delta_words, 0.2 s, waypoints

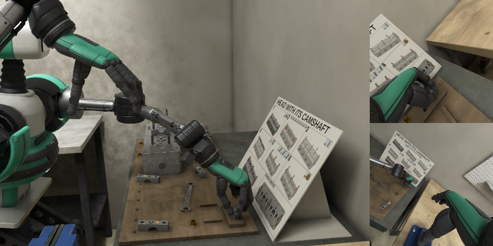R -152 127 615, 0 100 0, 100 0 7, 96, tips 15 -12 123, 21 106 124, 4 106 125, -13 107 122, -28 104 102. L 106 444 790, 5 100 -1, -96 5 27, 3, tips 15 -37 124, 24 -53 125, 6 -57 125, -10 -40 65, -21 -39 59. Base. Camera 1341, -1 26 97, 100 5 0

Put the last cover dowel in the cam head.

R away 1 cw 1t500500500 L left 2 up 14 away 5 tipaway 0 close 2t501489496i498504498m500505498r500500496l501500497 B500500500
